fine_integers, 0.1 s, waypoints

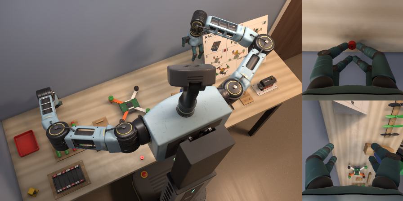R 423 -280 270, 0 0 -100, -100 1 0, 85, tips 19 -51 131, 19 50 131, -19 51 131, -19 -50 131. L 566 476 43, 31 0 -95, 0 100 0, 14, tips 19 14 131, 19 -16 131, -19 -6 131, -19 6 131. Base. Camera -325 367 1477, 42 -24 -88, -45 -89 3
42342,-28012,26957,-22118,22307,33,8534,1859,-5106,13105,1857,5049,13116,-1857,5061,13137,-1857,-5043,13124,56625,47614,4299,66,28286,19,1401,1891,1378,13097,1857,-1643,13106,-1857,-625,13057,-1857,647,13058,0,0,0

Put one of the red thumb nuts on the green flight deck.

42314,-28038,26961,-22117,22304,30,8546,1858,-5092,13106,1857,5126,13106,-1857,5143,13123,-1857,-5060,13122,56185,46913,9111,257,28254,-12,72,1892,938,12954,1857,-924,12818,-1857,-110,12838,-1857,130,12836,-55,25,1
